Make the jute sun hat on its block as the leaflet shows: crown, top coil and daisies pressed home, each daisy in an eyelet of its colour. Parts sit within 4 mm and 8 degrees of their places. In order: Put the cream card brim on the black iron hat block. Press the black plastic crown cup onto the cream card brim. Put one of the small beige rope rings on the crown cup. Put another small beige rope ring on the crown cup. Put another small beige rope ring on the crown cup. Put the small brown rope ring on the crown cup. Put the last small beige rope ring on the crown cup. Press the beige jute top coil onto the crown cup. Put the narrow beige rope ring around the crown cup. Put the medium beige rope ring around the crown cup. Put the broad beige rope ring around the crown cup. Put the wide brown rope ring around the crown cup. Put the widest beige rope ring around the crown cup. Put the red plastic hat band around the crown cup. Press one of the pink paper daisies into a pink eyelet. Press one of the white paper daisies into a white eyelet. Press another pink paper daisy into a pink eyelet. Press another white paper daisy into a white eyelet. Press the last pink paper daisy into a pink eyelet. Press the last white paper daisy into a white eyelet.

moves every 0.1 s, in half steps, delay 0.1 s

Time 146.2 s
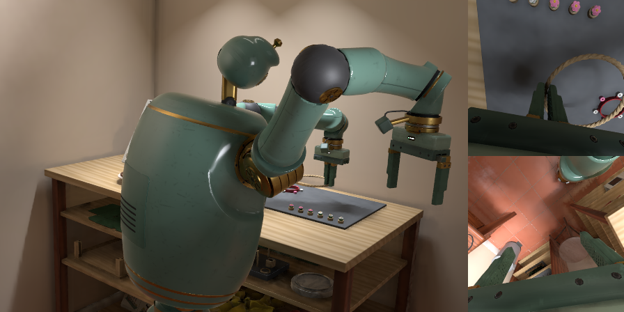C513 R593575508500600500453500588110e533514466 L581618692501600501425500566007e506561697

L391490529e398486548
L391498529
L391498529
L389498530
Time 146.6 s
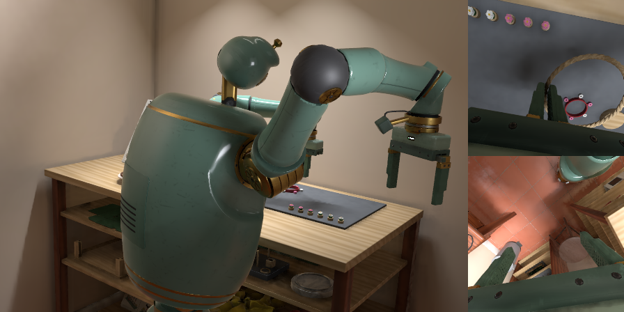C513 R593575508500600500453500588110e533514466 L559615698501600500425500566007e483560706

L389500530
L389500528
L389500528
L391500529
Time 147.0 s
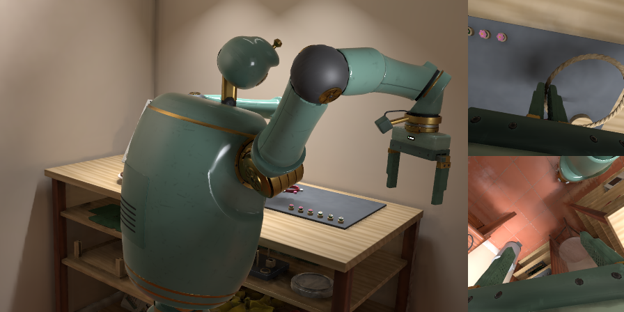C513 R593575508500600500453500588110e533514466 L535615704501600500425500566007e459562708

L391500531
L391498531
L391498529
L391500529
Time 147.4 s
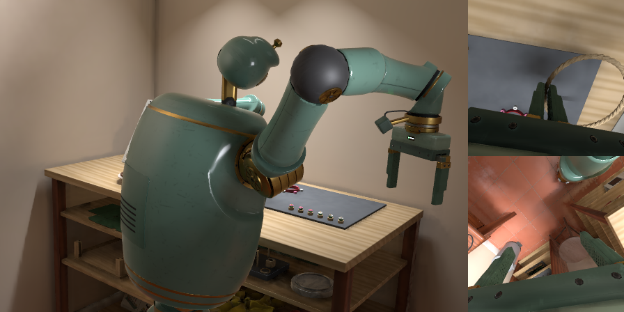C513 R593575508500600500453500588110e533514466 L512615711501600500425501566007e437566702

L389500530
L389500530
L391500531e424526449
L391498531e435530447
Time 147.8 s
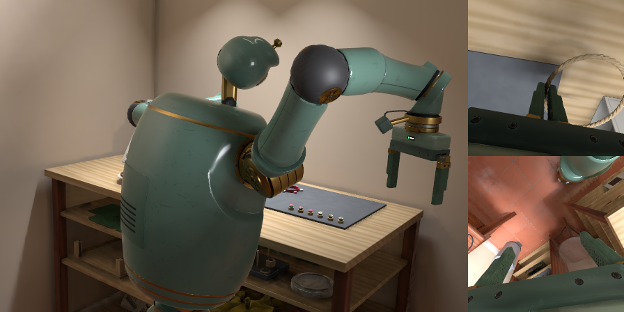C513 R593575508500600500453500588110e533514466 L488615717501600500425500566007e418571692

L391500531
L391500531
L389500530e453520447
L389500530e460522450
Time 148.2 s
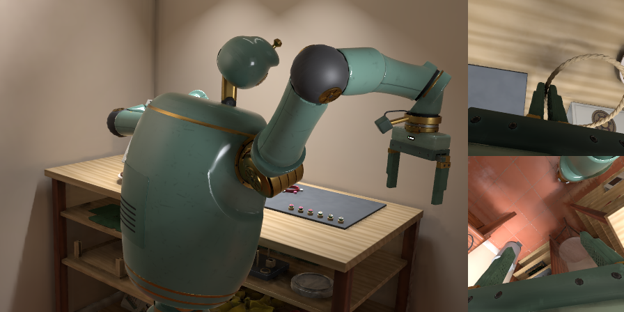C513 R593575508500600500453500588110e533514466 L465615724501600500425501566007e406576680

L391500531e471522458
L391498531e476518463
L391500531e481518468
L395506529
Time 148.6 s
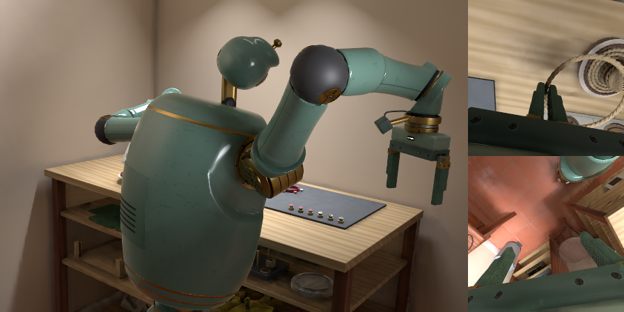C513 R593575508500600500453500588110e533514466 L441615730501600500425501566007e401580672

L406514525e490510480
L442516516e494506489
L479514506e497506493
hold
